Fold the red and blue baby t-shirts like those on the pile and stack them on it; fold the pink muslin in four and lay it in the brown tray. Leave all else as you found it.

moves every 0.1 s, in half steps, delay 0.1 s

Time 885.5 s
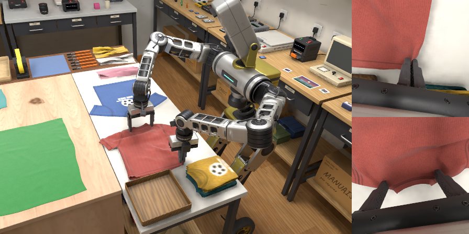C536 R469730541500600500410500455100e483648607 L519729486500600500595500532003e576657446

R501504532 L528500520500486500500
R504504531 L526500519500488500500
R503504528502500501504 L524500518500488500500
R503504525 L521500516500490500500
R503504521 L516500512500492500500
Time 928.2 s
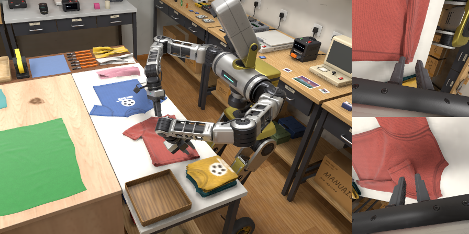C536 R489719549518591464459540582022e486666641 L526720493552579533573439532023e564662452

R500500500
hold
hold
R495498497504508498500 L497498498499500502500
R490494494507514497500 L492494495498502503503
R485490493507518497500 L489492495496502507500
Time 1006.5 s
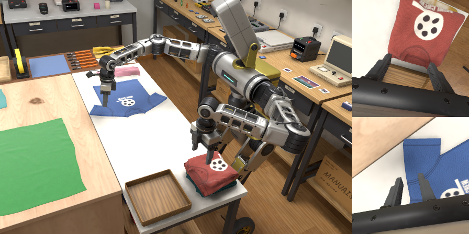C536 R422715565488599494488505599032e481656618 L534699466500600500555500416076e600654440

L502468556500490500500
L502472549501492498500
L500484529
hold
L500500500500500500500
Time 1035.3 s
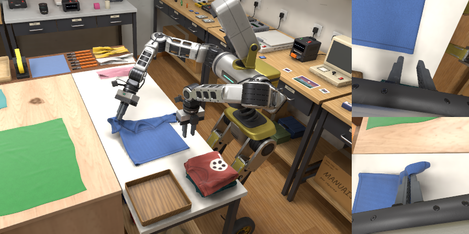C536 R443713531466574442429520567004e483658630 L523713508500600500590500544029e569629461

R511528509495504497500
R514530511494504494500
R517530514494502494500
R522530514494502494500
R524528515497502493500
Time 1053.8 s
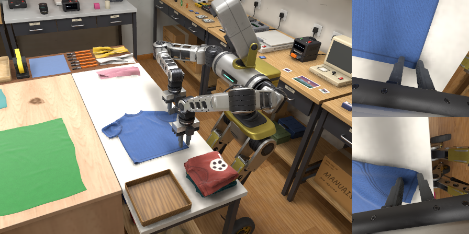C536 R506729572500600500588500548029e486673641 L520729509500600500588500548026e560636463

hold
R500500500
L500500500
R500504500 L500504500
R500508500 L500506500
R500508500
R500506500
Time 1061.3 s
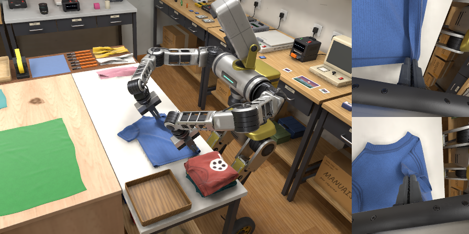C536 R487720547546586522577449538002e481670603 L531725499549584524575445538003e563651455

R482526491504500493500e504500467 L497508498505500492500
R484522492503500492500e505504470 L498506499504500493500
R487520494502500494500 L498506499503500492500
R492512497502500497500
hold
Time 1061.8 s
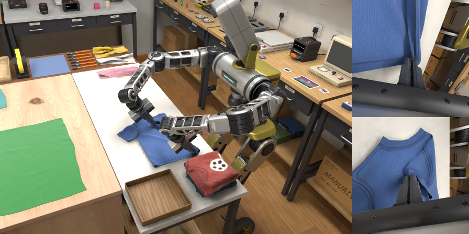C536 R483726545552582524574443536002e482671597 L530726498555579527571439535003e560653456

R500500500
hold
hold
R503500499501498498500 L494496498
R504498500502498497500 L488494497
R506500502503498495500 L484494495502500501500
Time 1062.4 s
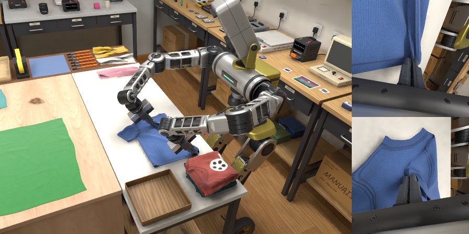C536 R483726544552581525573442536002e483671596 L530726498555579527570438536003e560653457

R504500500504500493500e503498488 L484498492
R504502500504500491500e505496489 L484504492
R502502501503500492500 L485508493
R502504501503500495500 L493506496
L498502499
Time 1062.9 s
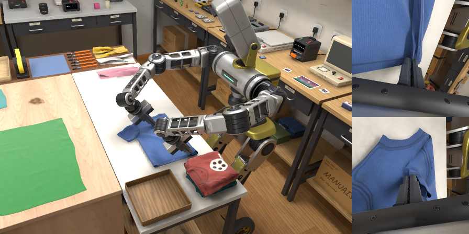C536 R484727545557577528569436535002e483671593 L525727496555579528571438535003e557654458

hold
hold
hold
R500498500499500502510 L500500500500500500505
R500498500497500505506 L500498500498500503500
R498496499495500508505 L498498499496502507506
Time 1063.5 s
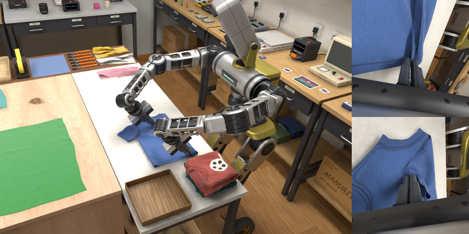C536 R484727545557577528569437535012e483671594 L525727496555579528571439535005e558654458

R498496499496500509500 L498496499495500508500
R498496499495500511504 L498498499496500509505
R497498498492500512500 L497498498495500511500
R495498497491502513500 L497500498494500513500
R495500497492502516500 L493500496491500518500
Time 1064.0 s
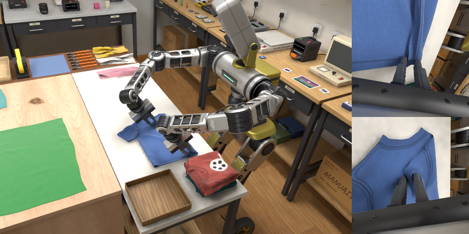C536 R483726544548584524575446538016e482668598 L525726496547585524576447538016e560651457

R493500493491500521503e496478521 L492502495489500521503
R491500492489500521500e497474519 L489502495488500523500
R490500489489500521500e498480518 L487504494488500523500
R490500489489500521500e499490516 L485502493489500521500e514480497
R490500489490500520500 L485500493491500518500e510478499
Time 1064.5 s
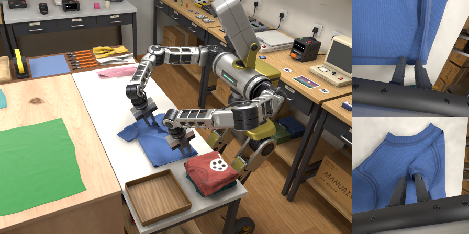C536 R481726542533593516583463541019e481664602 L522727495531594515584466542019e564647455

R488500490491500518500 L484500492492500516500
R488500490492500516500 L482502491494500513500
R488498490493500515500 L480500490494500513500
R488498490493500515503 L482498491495500511500
R487496491494500513500 L484496492496500509500
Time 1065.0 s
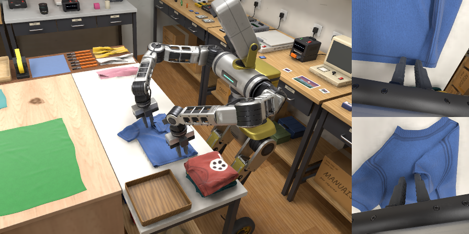C536 R478726540517598508588481544019e481661605 L518727492517598508588481544019e566644455

R485492493496500509500 L484492492496500507503
R485482493496500507500 L485484493497500505500
R485472493497500505504 L487476494
R486462496497500505500 L488468492499500502500
R488460497497500505500 L489464495498500503500
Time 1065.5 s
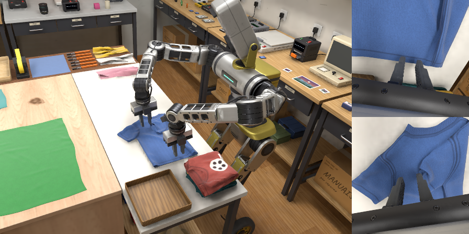C536 R474722538509600504589490544026e481659606 L514723490511599505589488544022e566642455

R491474499 L494476498
L498492499500500500503
hold
hold
hold
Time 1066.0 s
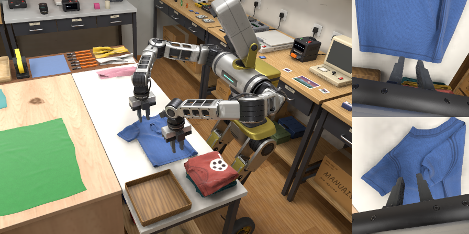C536 R473716537507600503589493545026e481656606 L512718490510599505589489544025e567640456

hold
R482502491501500503500 L480502490499500502500
R460502481498500506503 L460502481498500503500
R447506475497500505500 L447504475498500506500
R441508474497500505500 L444506476497500508500e473508516
R441512474497500508500 L444508476496500507500
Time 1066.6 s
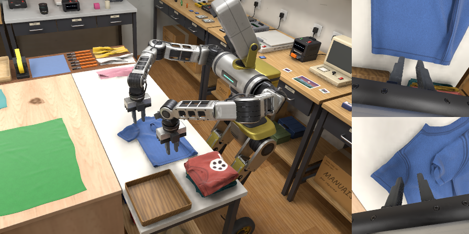C536 R465717534504600502589496544029e482657602 L505719486507600504589492544025e564642457

R442518475497500508500 L447512475496500507500
R446530477 L454524480497500508500
R452540479499500502503 L461534482497500508500
R468544487 L474538488497500505500
R484540495 L487536494498500503500
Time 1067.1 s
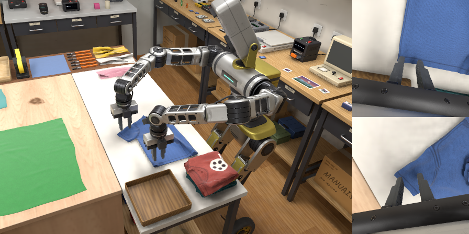C536 R450725527500600500590500544032e484664589 L491725480501600501590499545025e556648461

R494524498 L497522498
L500508500
R500500500499500502497
R500500500500500500496
hold
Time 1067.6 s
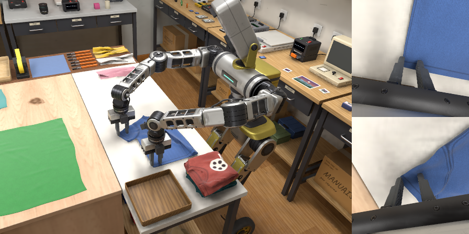C536 R448729527499600500589501545029e484666589 L490729480500600500590500544025e555650461

R501500498500500500503
hold
hold
L500502500
R500504500 L500504500
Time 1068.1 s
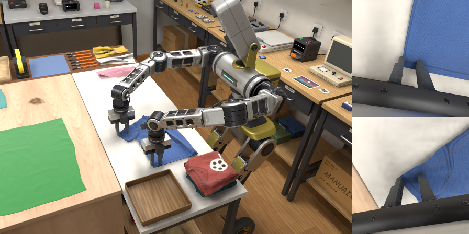C536 R448729526499600500590501545031e484666588 L490729480500600500590500544025e555650461

R500508500 L500506500
R500510500 L500506500
R500508500
L500504500
hold
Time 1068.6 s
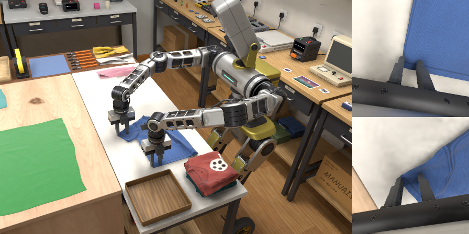C536 R448730526499600500590501545031e485666588 L490730480500600500590500544025e555650461

R500508500 L500504500
L500506500
hold
L500506500
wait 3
R502508501500500500496 L500508500500500500497
R503508502 L502506501
R503508502501500498496 L503506502500500500497
R503510502 L503508502
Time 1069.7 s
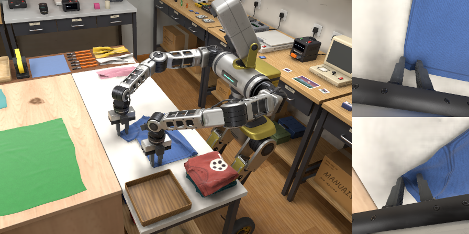C536 R449730527499600500590501544027e484666589 L490730480500600500590500544022e555650461

R505510503500500500496 L503506502500500500497
R507510504 L506506502
R505508503501500498496 L504508500500500500497
R505510503 L506508502
R505510503501500498496 L503508502501500498497
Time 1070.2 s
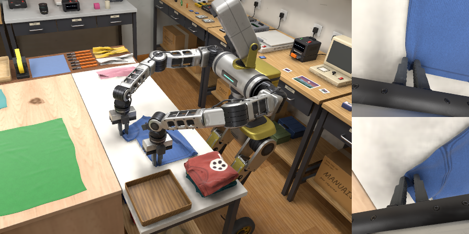C536 R450730527499600500590501544016e484666590 L491731480499600500590501544013e556650461

R507510504 L506508502
R505510503500500500494 L504506500500500500495
R505510503502500501494 L506506502500500500495
R505510503503500499495 L503508502
hold
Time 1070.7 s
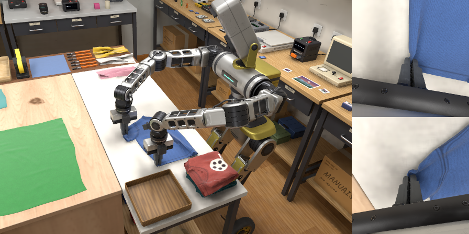C536 R451730528499600500590501544003e483666592 L492730481499600500590501544004e557649460

R502512501
hold
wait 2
R505502503 L502502501
R510492506 L502498501
R513480509 L503494502501500498500
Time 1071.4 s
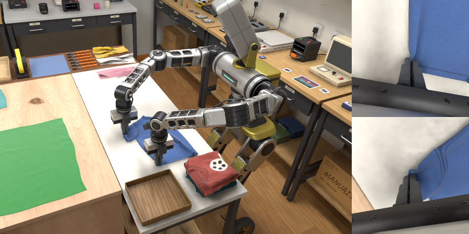C536 R451730528499600500590501544002e483665593 L492730481499600500590501544004e557649460

R516472508498498499500 L504490500
R518470509 L504486500
R520470510501500498500 L503486502
R522468510 L503486502
R523468512500500500500 L505488503499500502500
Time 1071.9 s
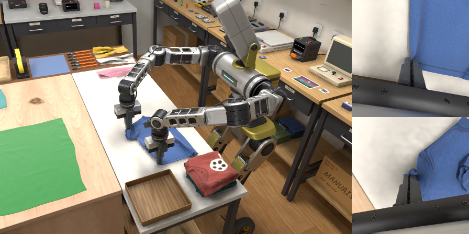C536 R456723530500600500589500545002e482661597 L493728481500600500590500544004e558648460

R526466515497500505500 L507488504496500507500
R532466516494500510500 L509486504492500512500
R536466518492500512500 L511486505493500515500
R537470519494500513500 L513488506493500515500
R537476519494500513500 L513490506493500515500
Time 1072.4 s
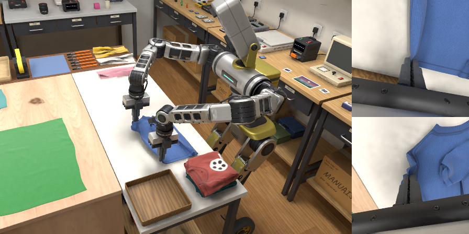C536 R464714534493600496589508545002e481655607 L495724482492600496589509544004e562644458

R537484519494500513500 L513494506492500516500
R537498519492500516500 L515498507490500520500
R537510519489500521500 L515502507489500521500e523496486
R539520520488500523500 L515504507488500523500e520506484
R537528519489500521500 L515506507489500524500e518512483
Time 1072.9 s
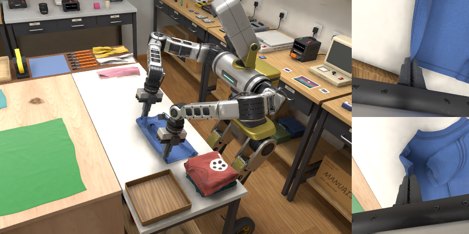C536 R475712540476596487586528543002e482652619 L499723484473595486586530542003e569640455

R534530517490500520500 L513506509490500522500e515518484
R531530515490500520500 L512508508490500520500e510518488
R526528515491500518500 L509508504491500518500
R523528512492500516500 L509510504491500518500
R522526510493500515500 L509510504492500516500
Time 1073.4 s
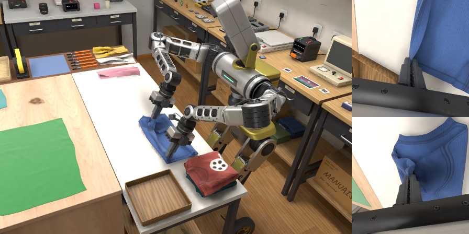C536 R484720544459588479579547540002e482656622 L503725486455587478578550539003e571644452

R521526509494500513500e498510489 L507510504491500513500
R516524508495500511500 L505510503492500512500
R512520508496500509500 L505510503496500509500
R507512504 L503506499498500506500
R502504501499500502500
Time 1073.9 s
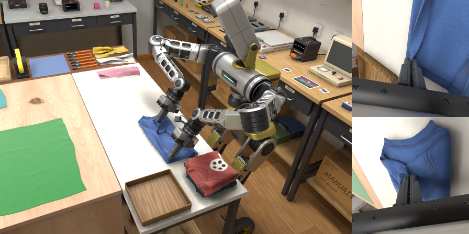C536 R488726547450583475574556537002e481659620 L504727487446580473572560536003e570647451

R500500500 L500500500
hold
hold
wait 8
R502498501502500497510 L502498501502500497500
R504494500503500495500 L501494503503500492508
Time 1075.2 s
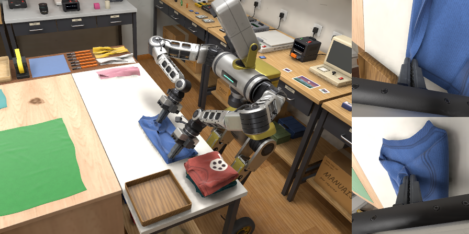C536 R488726547450583475574556537002e481659620 L504727487446580473571561535003e571647451

R504494500504500493500 L501494503503498492500e500496500
R504494500503500492504 L502496501504500491506
R506496502503502492500 L503498499505500489500
R508498503505502492500 L503498502506500487500
R509500501509500487500 L505500503508500484500
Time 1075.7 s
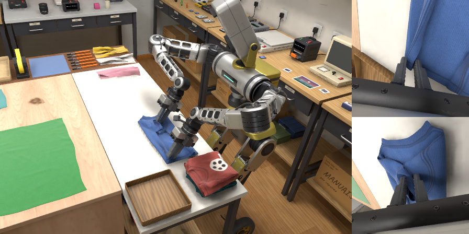C536 R490725547455587478578550538016e481657620 L505726487453585476576552538017e571645451

R512502500509500482503 L508502503511500479500
R513502501507500481500 L511504505512500477500
R515502503509500482500 L513502506512500477503
R515500503508500484500 L513502509511500479500
R515500503507500485500 L513500509510500480500
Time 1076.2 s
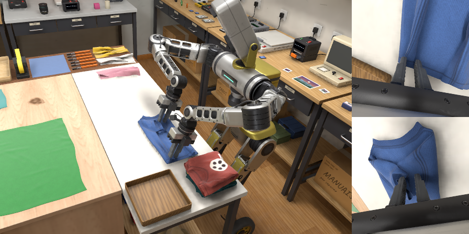C536 R493725548468593484584535541019e481657620 L507727489469594484584534542020e571644452

R517500504507500485500 L518500509508500484500
R517498504506500487500 L520500510506500487500
R517498504506500487500 L520502510506500487500
R514498504506498487503 L518500509505500489500
R509494504506496490500 L516496508504502493500
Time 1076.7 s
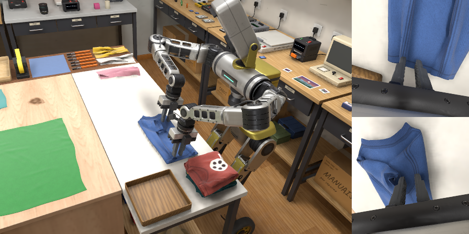C536 R498725548482598491588520543019e481657619 L512727491485599492588517544020e571645452

R503488502505496492500 L516492505503504495503
R501480503505496492500 L514484504500504496500
R500472504505494492500 L511476505498506499500e512480500
R498464506505494492500 L511468505498508499500
R498460506505494492503 L512466503498506499500
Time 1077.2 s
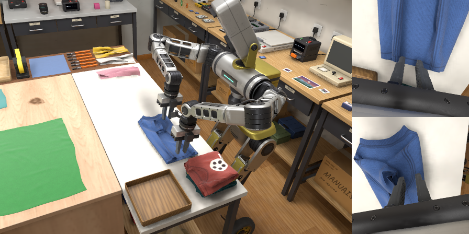C536 R498719549491599495587511548022e482654620 L516722493488599494591514540023e573641451

R498474503503496495500 L508478503
L502492501
hold
hold
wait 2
R481502488501502498500e499498494 L503500499499508502500
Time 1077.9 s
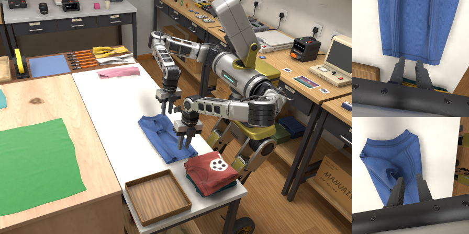C536 R498715550494600497586507550025e482653621 L518718493488599493591514538023e575640451

R461502475502502497497e498498484 L506500499498516503500
R456504472502502497500e498502477 L507500500496518502500
R461506475501504498500 L508500503496518502503
R466508478499504497500 L509500504496520502500
R472512480500502496500 L511502502496524502500
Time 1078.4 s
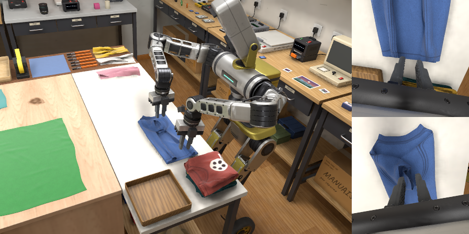C536 R490716545496600499587504548022e482653617 L519718493485599493595516526026e576640451

R477520480502500497500 L512500503494526501500
R480526483502500497500 L513500506492528502500
R486528489 L511500505491530503500
R495528497501500498500 L511500505492530502500
R502526501 L513500506492530502500
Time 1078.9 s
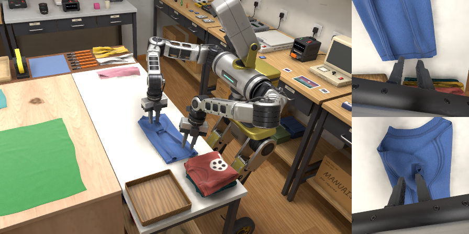C536 R484722540500600500588500548022e481657612 L522719494481598491598519501026e578640450

R506522502 L510502506491528503500e503490502
R509516504 L508502505491524503500
R510508506 L508502505492522502500
R515504510 L507502504493522500500
R521502511 L507502504494520498500
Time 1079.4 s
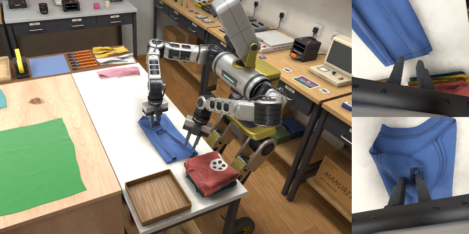C536 R485727541500600500588500548022e481660612 L525719496476596488595521475026e579639450

R524502511 L507500504496520500500
R522502510 L505500503494520501503
R516498508 L505502503493520500500
R510494506500498500500 L506502506493522500500
R507484504 L506502506493522500500
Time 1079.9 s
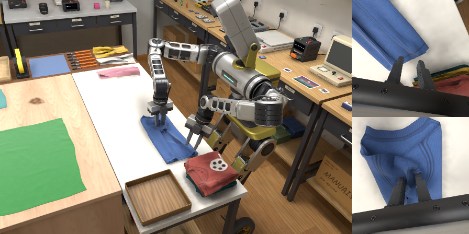C536 R491727544500600500588500548022e481660614 L526719497474596487588518456029e579638450

R507472504500496500503 L507502504491522499500
R504462505500496500500 L505504503491524499500
R502460504500496500500 L504504505493522500500
R502474501 L502502504496512500500
L502500501497504501500
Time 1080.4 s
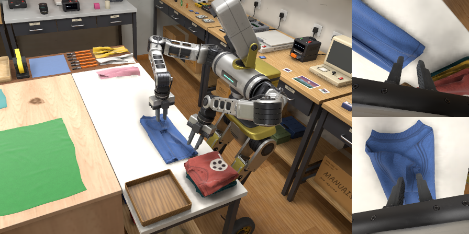C536 R492719545500600500586500551025e481656616 L528720498471595486576514437029e579638450

hold
hold
R493498496501492498500e500494496 L500500500498504499500e498494503
R487498491501484498500e500494493 L501500503498508499500e497492505
R483496486499480497500 L501500503496510500500
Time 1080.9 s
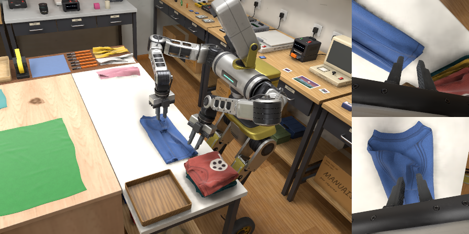C536 R491718544500600500584499554025e481655615 L528720499470594486574513433029e578637451

R484496485499478497500 L502502501496512500500
R483494482501476498500 L502502501496514500500
R482494479501474498500 L502500501494514498500
R484496478500472496500 L502500501494514498500
R485498476500470496500 L501502503494516498500
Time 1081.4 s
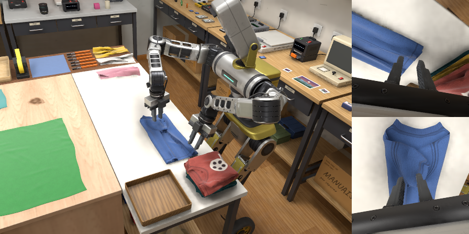C536 R487716540503600501570497572025e481656610 L528720499469594485565509425029e577636451

R487498472499468497500 L501502503494516498500
R490498472499466497500 L503502502494516498500
R493500470499466497500 L502502501496512500500
R496500466499466497503 L502502501497508501500
R499500461499464497500 L501502503498506499500
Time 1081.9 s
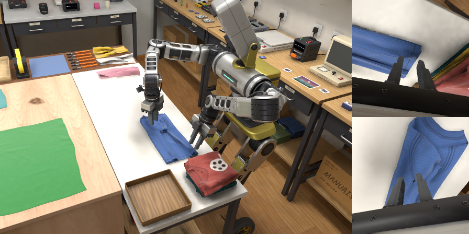C536 R484716533506600502547495588025e482657603 L529721500468594484555505417029e577636452

R504500457498464496500 L501504503498506499500
R507502452498464496500 L499504502498506499500
R508502450498462496500 L500504500498506499500
R512502448499462497500 L500504500498506499500
R515502448498464499503 L502504501498506499500
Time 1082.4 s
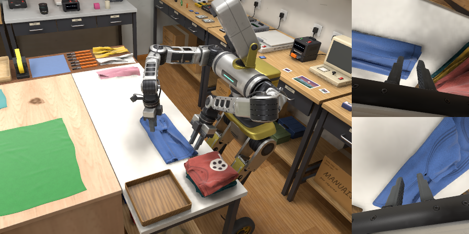C536 R485716521508600504514495599028e484659591 L529721500468593484550503414029e576636452

R519502448497464498500 L502504501498506499500
R522502447498466496500 L500504500498504499500
R528506445497470498500 L500504500498502499500
R533508441497472498500 L500504500
R537512438498474499500 L500504500
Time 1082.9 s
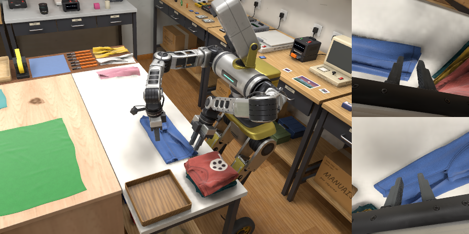C536 R491717505510599505479497598031e492661572 L529723500468594484546501411029e575637452

R539516439497476501500 L500506500
R536520444497478501500 L500506500
R530522453497480501500 L500506500
R523522465498482499500 L500508500
R513524475498486499500 L500510500
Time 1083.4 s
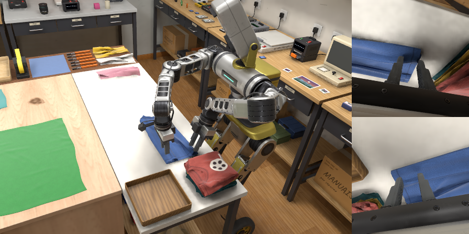C536 R501722490509599505458499591031e504665558 L529724500468594484547501411029e574638452

R508530484497492501500 L499518502
R506534490 L500522500
R503522495 L500514500
hold
R499500502500500500497
